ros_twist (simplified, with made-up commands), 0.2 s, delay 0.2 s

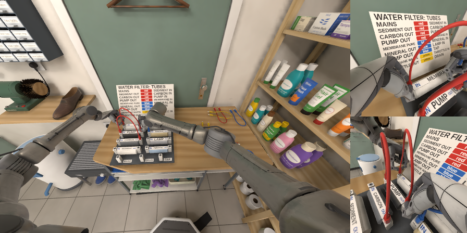R 633 267 937, -28 29 -92, 78 62 -4, 1, tips 18 37 122, 19 61 124, 7 49 67, -11 47 60. L 682 408 940, -5 -57 -82, -100 7 1, 1, tips 18 -38 122, 19 -62 123, 7 -48 68, -11 -47 60. Base. Head 3 43. Camera 138 8 1534, 73 4 -69, 6 -100 0

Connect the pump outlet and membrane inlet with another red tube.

right_twist: {linear: {x: -0.004, y: 0.003, z: -0.015}, angular: {x: -0.05, y: 0.00, z: 0.00}}
right_gripper: {position: 0.000}
right_thumb: {thumb_x: 0.000, thumb_y: 0.000, thumb_z: 0.000}
right_index: {index_x: 0.000, index_y: 0.000, index_z: 0.000}
right_middle: {middle_x: 0.000, middle_y: 0.000, middle_z: 0.000}
right_ring: {ring_x: 0.000, ring_y: 0.000, ring_z: 0.000}
left_twist: {linear: {x: 0.000, y: 0.000, z: 0.000}, angular: {x: 0.00, y: 0.00, z: 0.00}}
left_gripper: {position: 0.000}
left_thumb: {thumb_x: 0.000, thumb_y: 0.000, thumb_z: -0.005}
left_index: {index_x: 0.000, index_y: 0.000, index_z: 0.000}
left_middle: {middle_x: 0.000, middle_y: 0.000, middle_z: 0.000}
left_ring: {ring_x: 0.000, ring_y: 0.000, ring_z: 0.000}
cmd_vel: {linear: {x: 0.000, y: 0.000}, angular: {z: 0.00}}
head: {pan: 0.00, tilt: 0.00}
